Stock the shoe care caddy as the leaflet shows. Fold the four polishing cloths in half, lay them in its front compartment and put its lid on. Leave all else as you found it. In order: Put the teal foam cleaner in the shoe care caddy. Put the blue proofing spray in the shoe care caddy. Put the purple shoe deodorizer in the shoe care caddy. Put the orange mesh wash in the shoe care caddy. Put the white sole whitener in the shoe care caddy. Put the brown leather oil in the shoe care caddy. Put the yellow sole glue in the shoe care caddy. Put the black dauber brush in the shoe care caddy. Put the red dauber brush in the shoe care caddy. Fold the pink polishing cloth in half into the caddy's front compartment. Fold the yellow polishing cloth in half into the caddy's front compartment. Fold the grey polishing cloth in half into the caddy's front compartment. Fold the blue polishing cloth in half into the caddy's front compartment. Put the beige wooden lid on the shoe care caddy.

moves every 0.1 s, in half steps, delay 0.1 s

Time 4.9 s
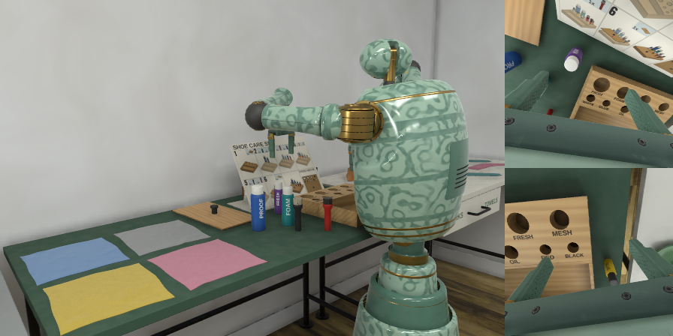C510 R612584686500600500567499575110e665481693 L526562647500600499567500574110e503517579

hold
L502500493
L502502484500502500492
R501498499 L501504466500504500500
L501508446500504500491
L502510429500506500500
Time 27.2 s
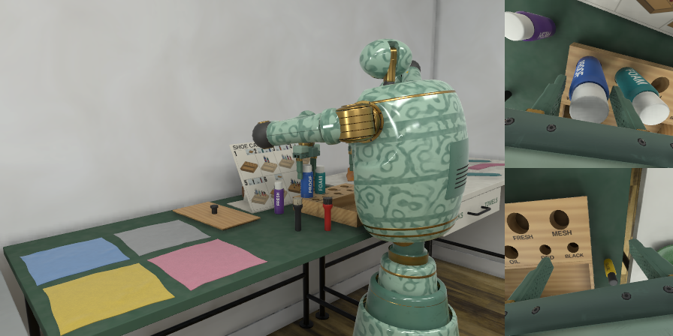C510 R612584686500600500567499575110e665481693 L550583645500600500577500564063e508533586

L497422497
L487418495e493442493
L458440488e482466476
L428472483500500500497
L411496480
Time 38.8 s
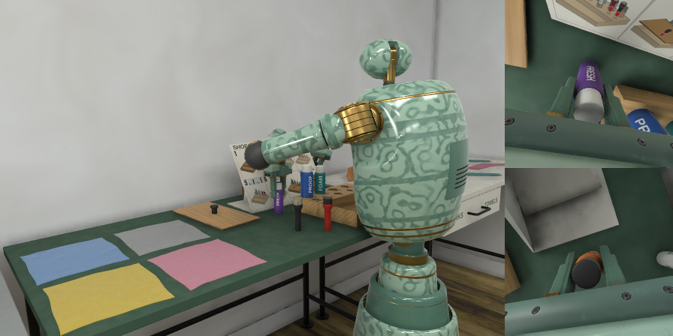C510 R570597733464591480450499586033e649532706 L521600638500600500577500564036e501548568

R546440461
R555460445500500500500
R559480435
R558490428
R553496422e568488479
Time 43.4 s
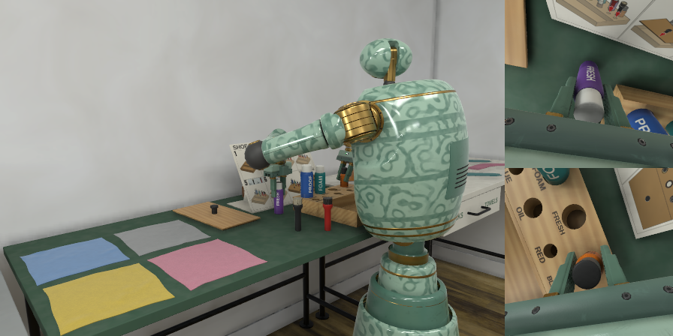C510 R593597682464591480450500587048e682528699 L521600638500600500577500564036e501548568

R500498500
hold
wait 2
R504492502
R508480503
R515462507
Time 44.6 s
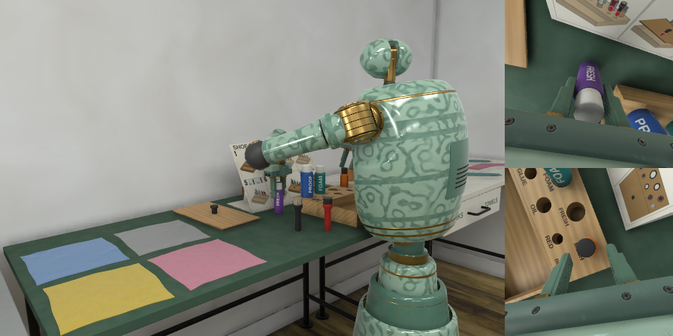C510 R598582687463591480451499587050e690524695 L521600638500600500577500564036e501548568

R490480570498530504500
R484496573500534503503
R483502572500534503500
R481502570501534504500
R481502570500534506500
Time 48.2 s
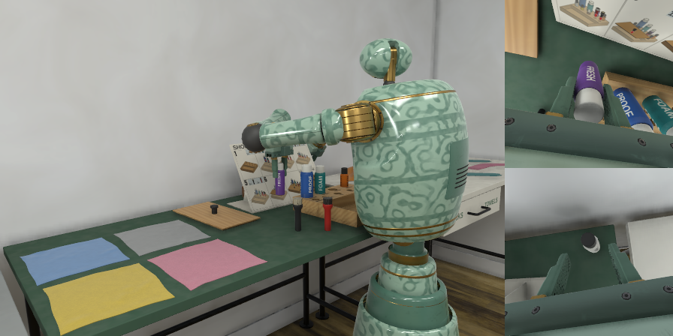C510 R565592763463584540573500569056e646531706 L524580641500600500577500564036e500533574

L561486566e548496570
L564496567
L565498565
L568498562
L571500560
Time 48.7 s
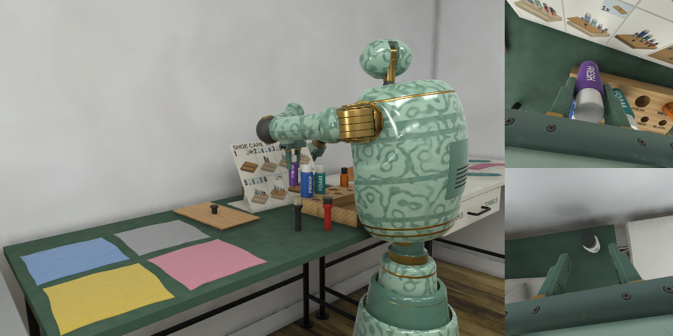C510 R565593763463584539573500569056e646531706 L540576659500600499577500564036e513529592

L574502557
L575504553
L580506540
L584506525e562510530
L589508503e548510521
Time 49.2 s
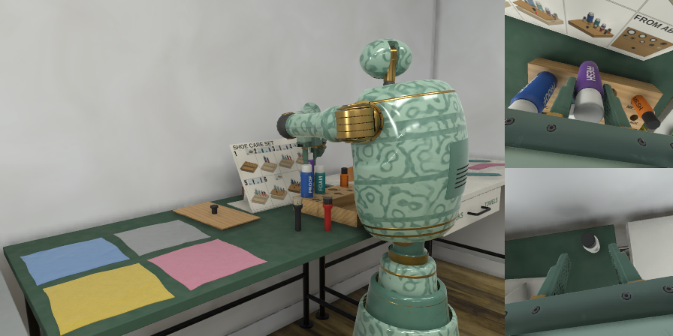C510 R565593763463584539573500569056e646531706 L559577673500600499577501564036e531528607

L588510488
L577514479
L561518480
L537520487
L513518493
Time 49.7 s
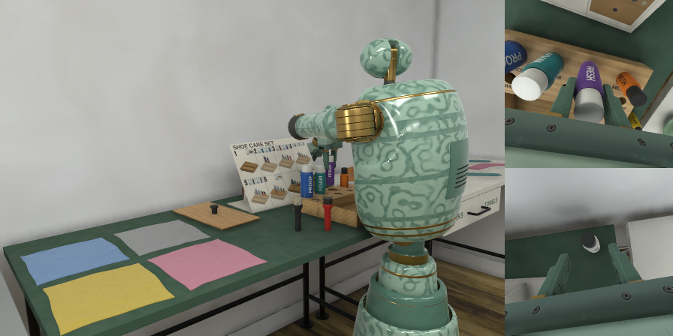C510 R565593763463584539573500569056e646531706 L581581671500600500577500564036e541531611

L500512497
hold
hold
hold
L500498500
L497500500
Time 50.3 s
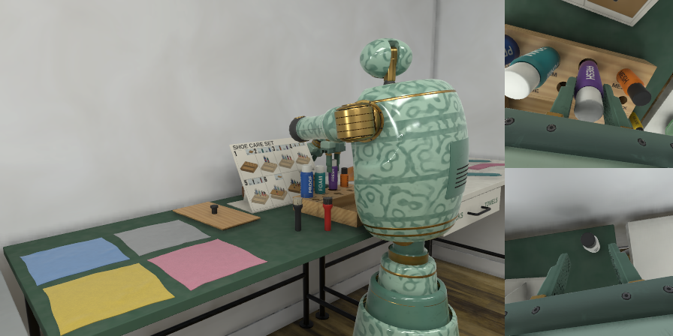C510 R565592763463584539573500569056e646531706 L581584670500600500577500564036e541532610

L497504500
L497508500
L500510500
L500510500
L501510499
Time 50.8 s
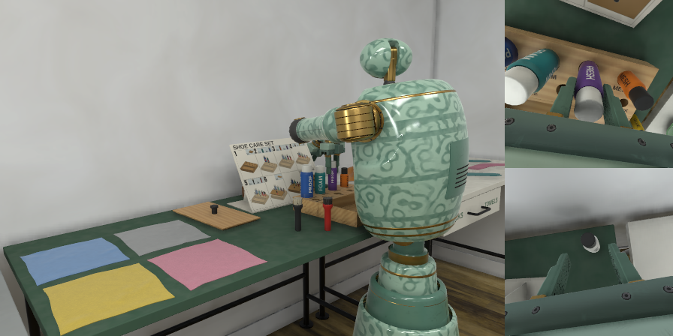C510 R565592763463584539573500569056e646531706 L581586671500600500577500564036e541533610

L501510499
L500510497
L499510499
L500510500
L500510500
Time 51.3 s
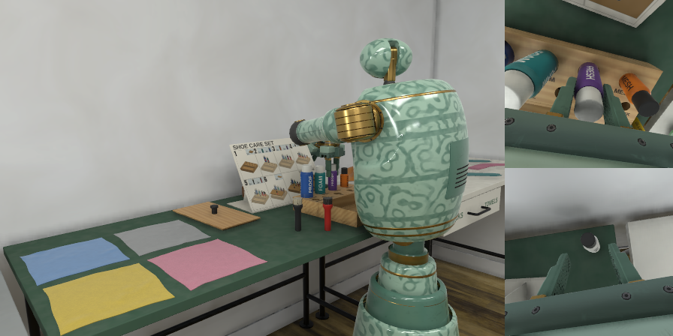C510 R565592763463584539573500569056e646531706 L580589671500600500577500564036e541535610

L501510499
L500510497
L500510497
L500510500
L500512500
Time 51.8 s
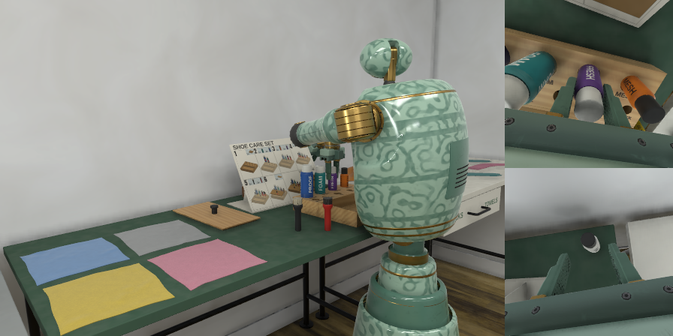C510 R565592763463584539573500569056e646531706 L580591671500600500577500564036e541537610

L500498500
hold
hold
hold
hold
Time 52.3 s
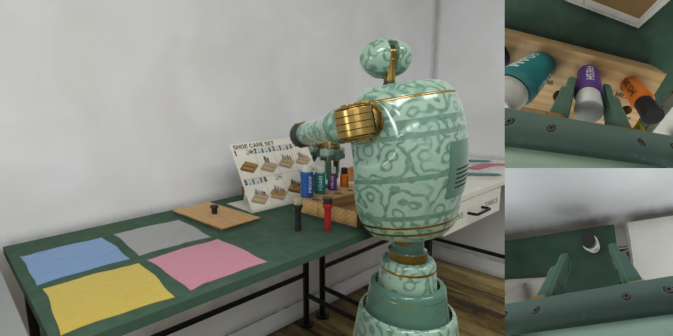C510 R565593763463584539573500569056e646531706 L580591671500600500577500564036e541537610

hold
L500500500500500500516
hold
L501498499
hold
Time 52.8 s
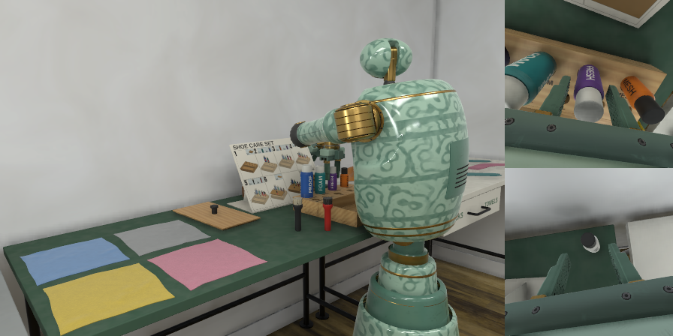C510 R565592763463584539573500569056e646531706 L580591671500600500577500564052e541537610

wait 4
L500488500
L501474499
L501450499
L500428497
L493410493
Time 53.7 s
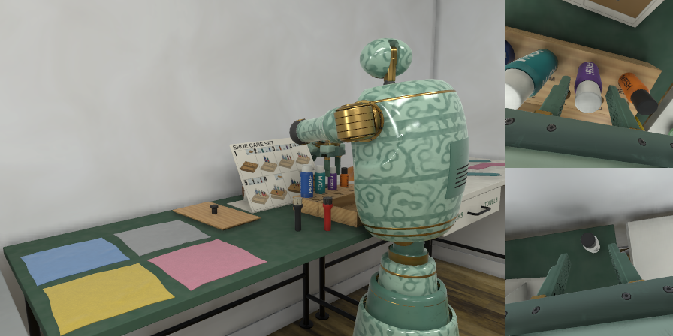C510 R565592763463584539573500569056e646531706 L581586671500600500577500564052e541533610

L485404484501500501500
L464416465504502502500
L443438446506502503500
L427464435506502506500e412480448
L421482432506502506500e412494440
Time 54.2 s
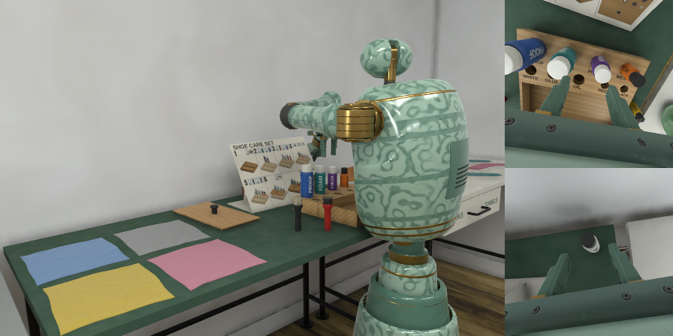C510 R565592763463584539573500569056e646531706 L573565664498600503577499564052e530519606

L420492430506504506500e415498432
L420492427506504506500e421498426
L418494426506502506500e427500421
L418494426506502506503e431506416
L420494427506502506500
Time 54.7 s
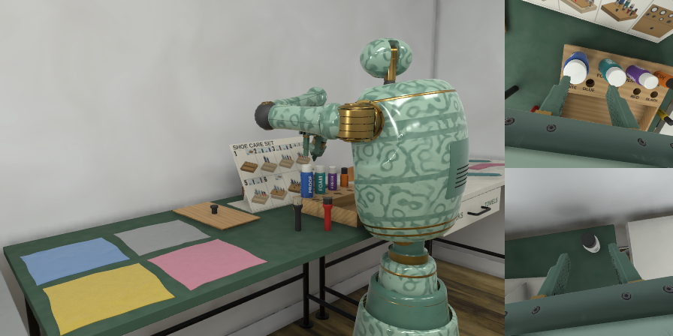C510 R565592763463584539573500569056e646531706 L553561646493599510579499561052e508518587

L418494426506504506500
L418494426506504506500
L418498426506502506500e460518397
L420502427507502507500e467528393
L420506427508504509500e474532386
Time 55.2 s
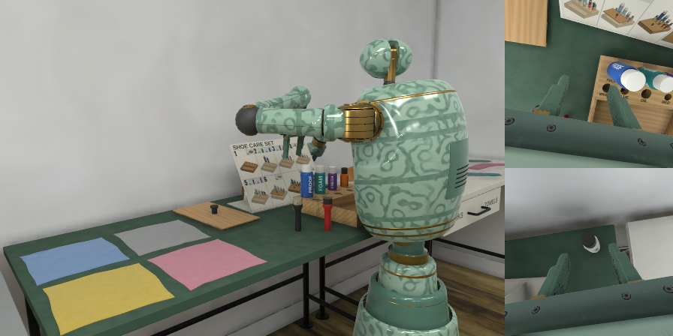C510 R565592763463584539573500569056e646531706 L532560627489598517581499559055e494520561

L421510423511504509500e484536379
L421512423511502509500e494538373
L423512425512502510500e507536371
L423512425512504510500e520530370
L423512425512504510500
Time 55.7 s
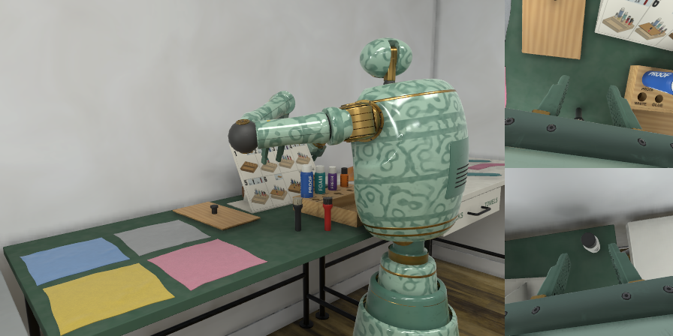C510 R565592763463584539573500569056e646531706 L511562608483594528582499557055e492530529

L423512425512504510500
L423512425512504510500
L425510425512504510500
L425510425512504510500
L424510426512504510500
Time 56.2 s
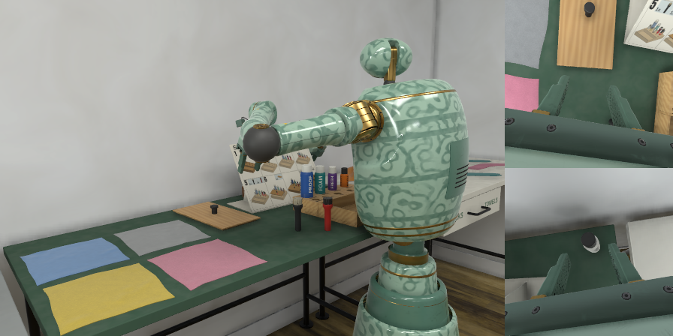C510 R565592763463584539573500569056e646531706 L492565588476589539585499553055e504529495

L425512425514504509500
L428514425514504509500
L430518423511504509500
L432520423511504509500e542472471
L435526421513504507500e534484478
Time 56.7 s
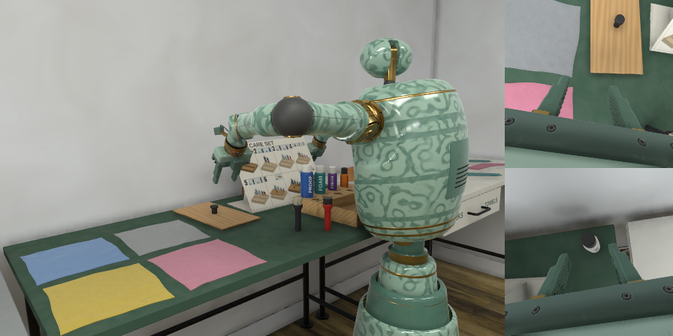C510 R565592763463584539573500569056e646531706 L472569568471582550586500550055e521512477

L438530418513504507500e529494481
L441534418510504507500e519508485
L441534421510504507500
L444536421510504507500
L444536421511504506500
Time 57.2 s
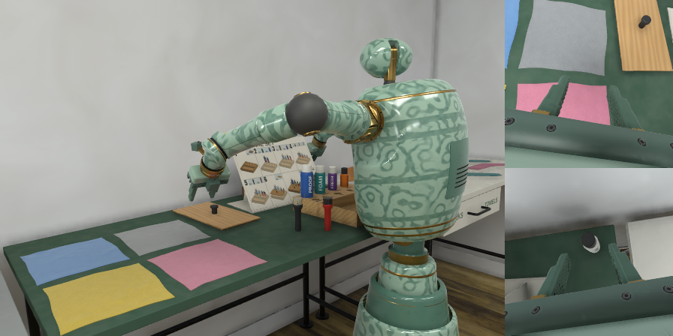C510 R565592763463584539573500569056e646531706 L456577547468574560588499548055e527512473

L442534422511504506500
L444532424510504507500
L456526437508502506500e481534509
Re499500501 L469520453507500504500e490538507
Re500502500 L474516464504500504500e494542506
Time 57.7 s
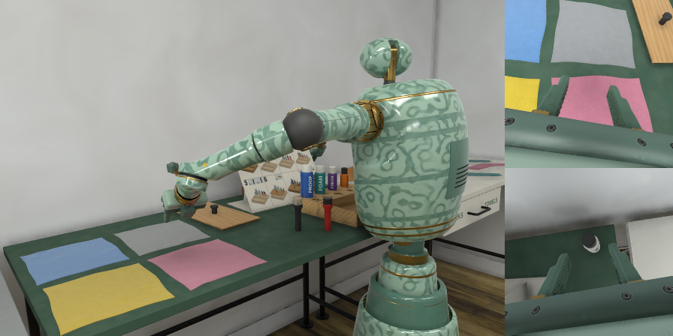C510 R564592763463584539573500569056e646531706 L441587526467565568589499545055e524523474

Re500500500 L479514470503502503500e494540506
L484510477e494534508
L489506486501500501500e494520506
Le501508501
hold
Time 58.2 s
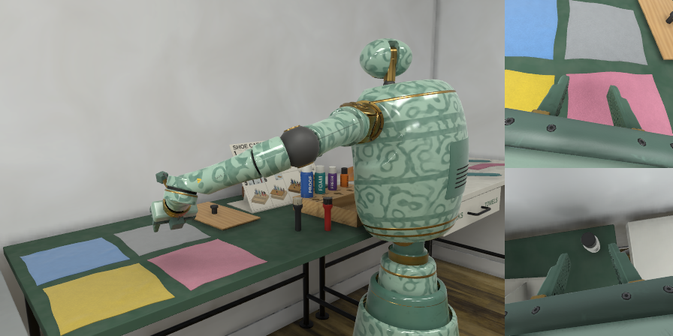C510 R565592763463584539573500569056e646531706 L436590520466563570590500544055e523530476

hold
hold
hold
R499502501
R497506506500500500497
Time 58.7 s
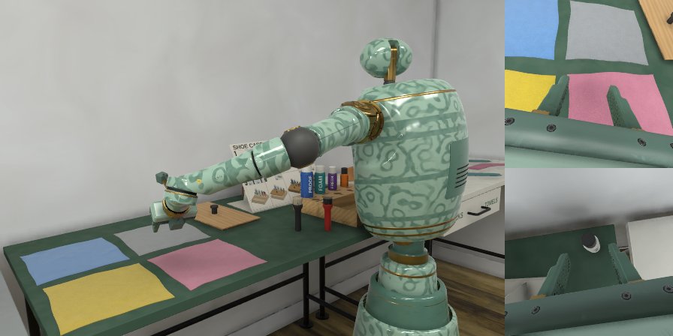C510 R565592763463584539573500569056e646531706 L436589520466563570590500544055e523530476

R494516508
R490524512
R487530515
R485534519
R484536518
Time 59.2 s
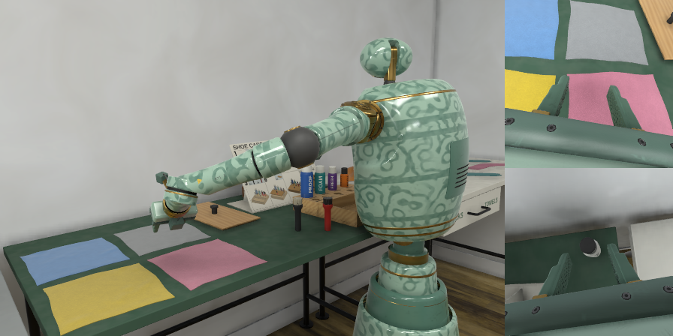C510 R562597766463584539573500569053e641534705 L436589520466563570590500544055e523530476

R484538518500502500497
R487532518
R488528514
R491518511
R494512506
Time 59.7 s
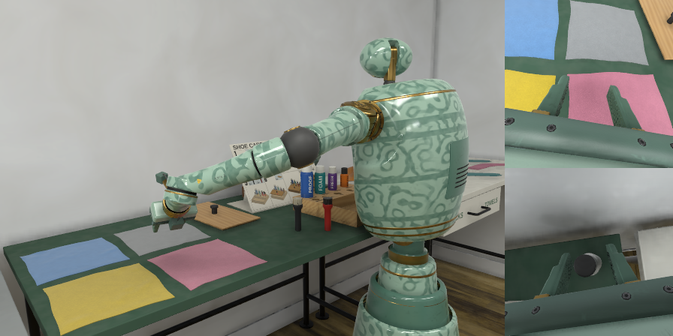C510 R558606770463584540573500568050e630540702 L436590520466563570590500544055e523530476

hold
R501500501
hold
hold
R500500500500500500495
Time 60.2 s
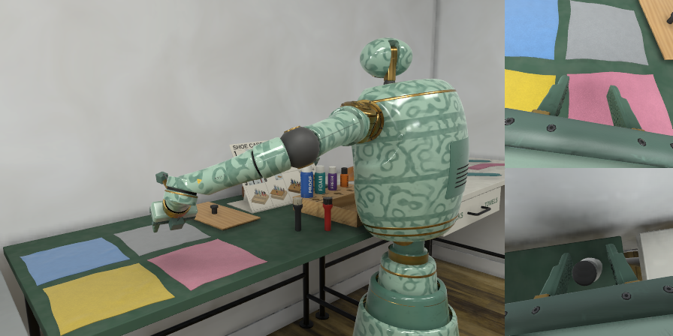C510 R558608771463584540573500568050e627541700 L436589520466563570590500544055e523530476

hold
R500498500500500500495
hold
R501498499501500501495
hold
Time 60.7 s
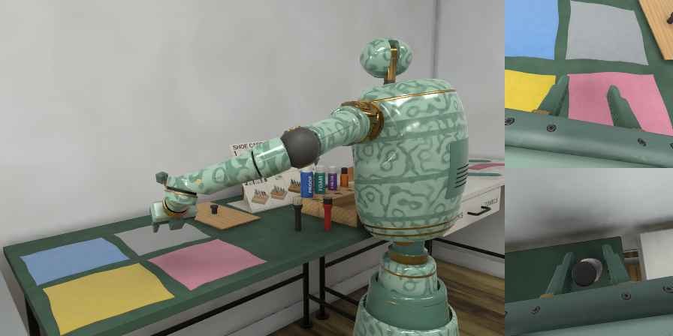C510 R558608771463584540573500568039e627541700 L436589520466563570590500544055e523530476

R501500499500500500495
hold
R500498500500500500495
hold
R501498501500500500495
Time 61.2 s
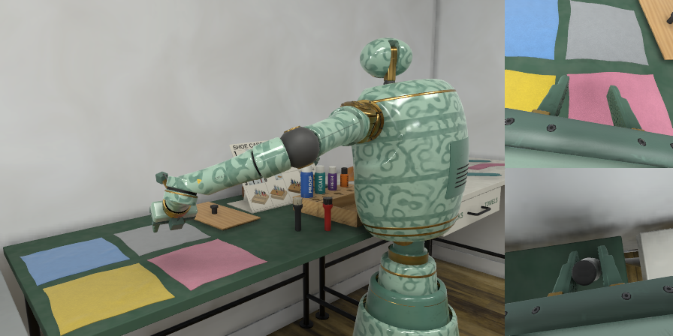C510 R558608771463584540573500568027e628541700 L436590520466563570590500544055e523530476

hold
hold
hold
R503490497
R504476496
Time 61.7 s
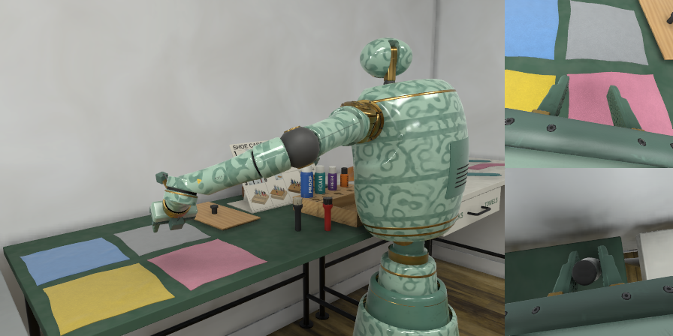C510 R558608771463584540573500568027e627541700 L436589520466563570590500544055e523530476

R509456492
R514440486
R525430474
R536430460
R545440446501498499500e589458512
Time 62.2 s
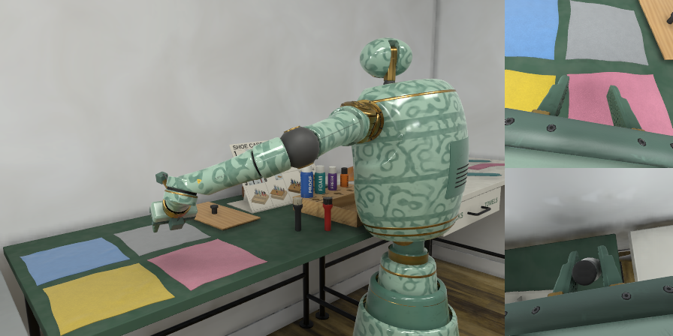C510 R562594767463584540573500568027e638535704 L436590520466563570590500544055e523530476

R552454436e590462505
R555462431
R555464431
R554466432
R554468432
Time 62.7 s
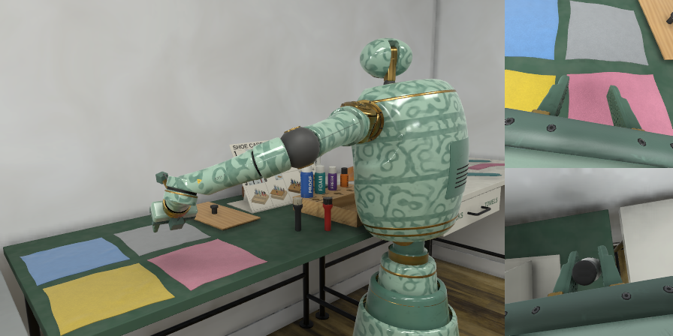C510 R575583750463583541573499568027e661526705 L436589520466563570590500544055e523530475

R555468431
R554466432
R549470439
R542474446500500497500
R531482463
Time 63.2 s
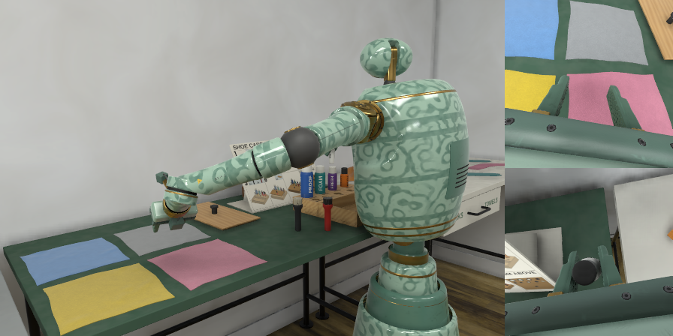C510 R589575733463584540573500568027e679523701 L436589520466563570590500544055e523530475

R519488476
R509496489
hold
R501500499
hold
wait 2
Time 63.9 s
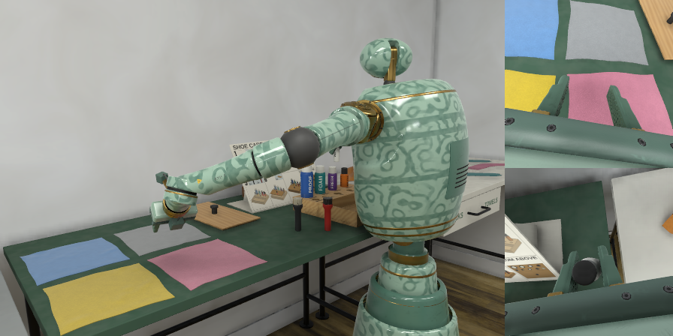C510 R592573729464584540573499568027e684523699 L436589520466563570590500544055e523530475

hold
L500496500
L497492500499502501500
L493486501497502503500
L490480504496502504500e491486503
L488476508496504504500e489480505
L487474512494506506500e486486508
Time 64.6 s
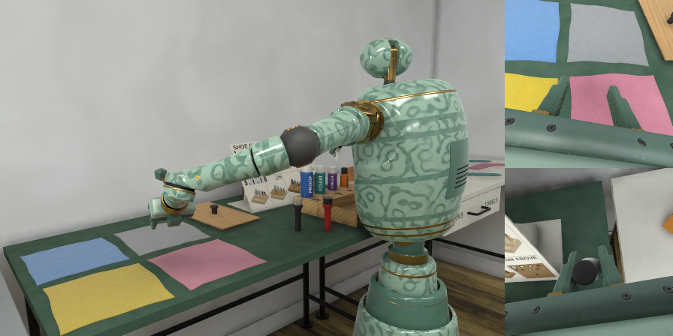C510 R592573729464584540573499568027e684523699 L435586521465564569590503543055e522528476

L484472515494506506500e486488508
L481468521494506506500e484484510
L484468527493508507500e480484514
L482468534493510507500e478486515
L484470541494510506500e477490519
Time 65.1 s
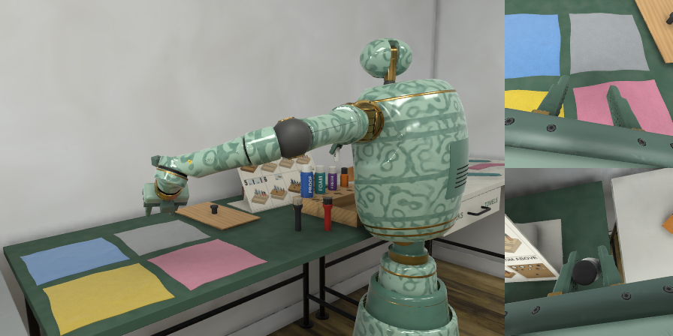C510 R592573729464584540573499568027e684522699 L431580525467566567592509537055e518525479

L486478546494510506500e480494519
L488480551496510504500
L490484554497512503500
L493490556500512503500e478506524
L499498557500510503500e481506524
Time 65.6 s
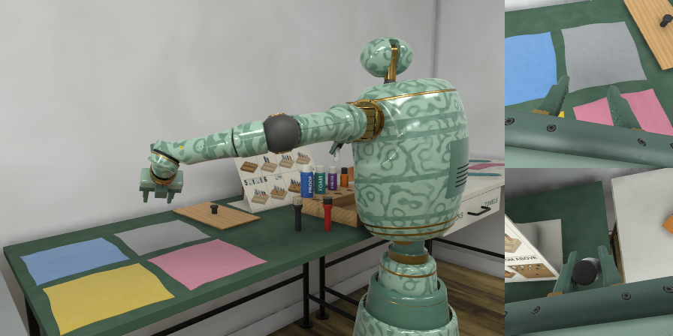C510 R592573729464584540573499568027e684523699 L427574539471568568595515526055e511523486

L502504554500508500500e483506522
L503508550504508499500
L505516540506506497500
L505520531506502497500e490510515
L507524521506500494500e496518510
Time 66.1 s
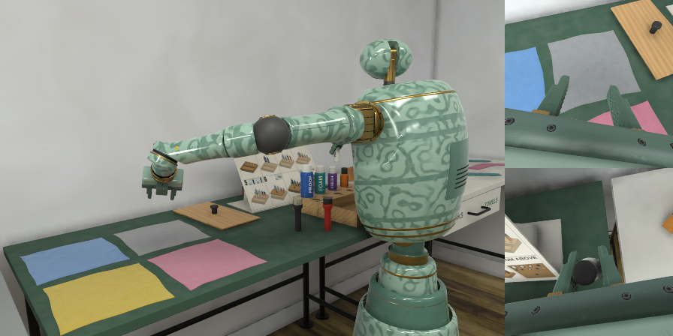C510 R592573729464584540573499568027e684523699 L427576551476566571597514520055e507524490

Re500492500 L508526512506498494500e501524504
L506528500506494494500e506534497
L506532486507492493500e520592495
L505532476507490493500e526596492
L504538452507484493500e534588484
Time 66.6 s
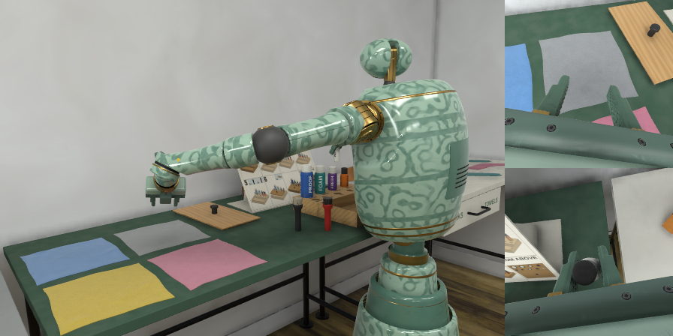C510 R592573729464584540573499568027e684522699 L428582555478564574597509521055e507532491

L503542428506480492500e539570477
L502536421504478493500e537550475
L503528439503484494500e527530482
L502516453503488497500e522520485
L504516455502488496500e520518486
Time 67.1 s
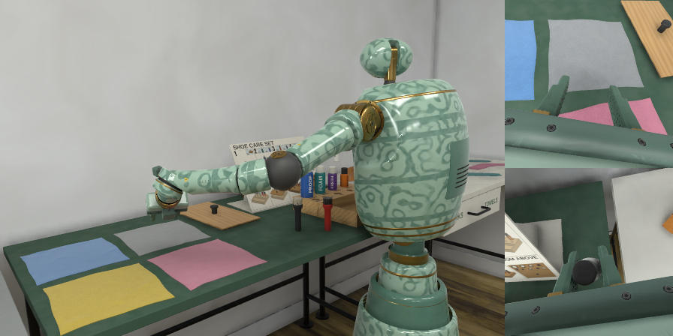C510 R592573729463584540573499568027e684522699 L429590543472562573594502534055e514546487

L504512455500488497500e522512485
L504510460499490499500e517508486
L504508466499492499500
L502504476500494500500
L502502484500496500500
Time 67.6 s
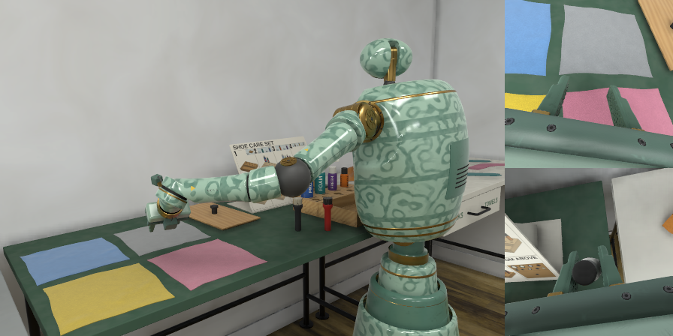C510 R592573729464584540573499568027e684522699 L430593531467563570590500543055e520549483

hold
hold
hold
hold
B500500499
B498503492
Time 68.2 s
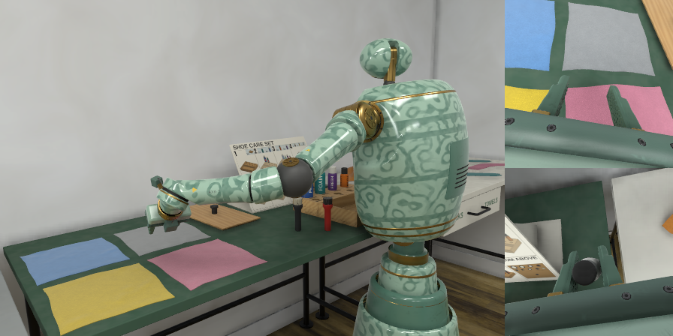C510 R592573729464584540573499568027e684522699 L430594530466563570590500544055e520549483

B495509481
B492515467
R500496497501500501500 B489521455
L500500497 B487526444
B485530435
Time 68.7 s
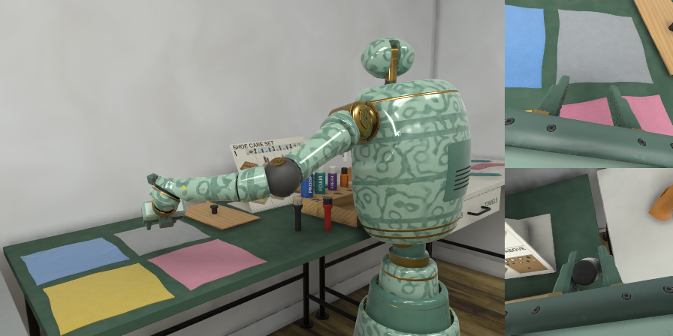C510 R605573725467584543579499562027e693522687 L426594541472563572593500536055e511549486

R500498497 B484533428
B483535423
B483536422
B483536422
B484535425
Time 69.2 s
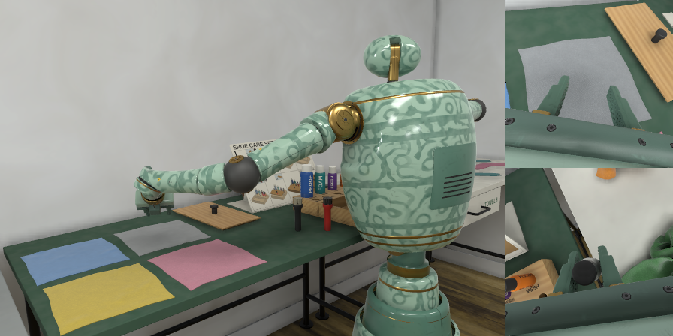C510 R642573704481584551593499536027e718522637 L418594579494563577600500508055e482549504

B485532430
B486528438
B487524447
B490519458
B493514470
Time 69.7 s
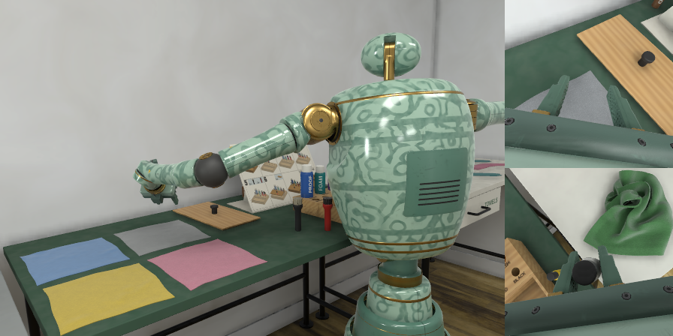C510 R665573682492584554599499516027e724522605 L420594608511563577599500486055e468549519

B496507484
hold
hold
hold
hold
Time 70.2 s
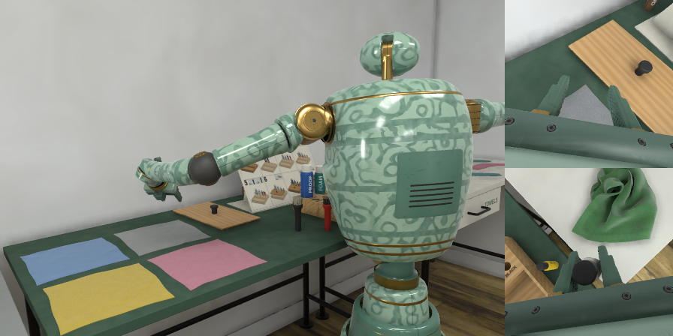C510 R671573675495584554599499510027e725522595 L421594615515563576598500480055e464549523

hold
hold
hold
B499501497
B497505488
B494511476
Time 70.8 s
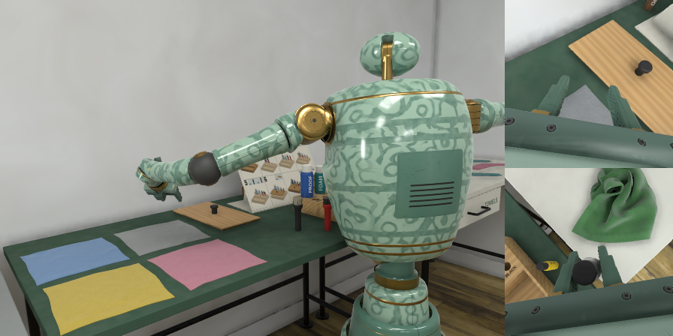C510 R671573675495584554600499510027e725522595 L421594616515563576598500480055e464549524

B492517463
B489523451
B487527440
B485531432
B484533426
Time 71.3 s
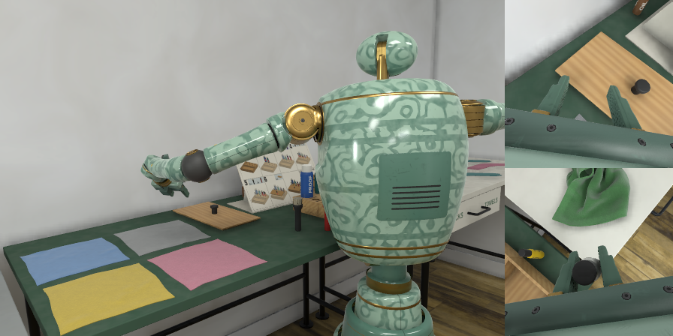C510 R682573657503584555600499495027e725522570 L427594635526563573594500466055e456549537

B484535423
B484536421
B483536422
B484534425
B485531431
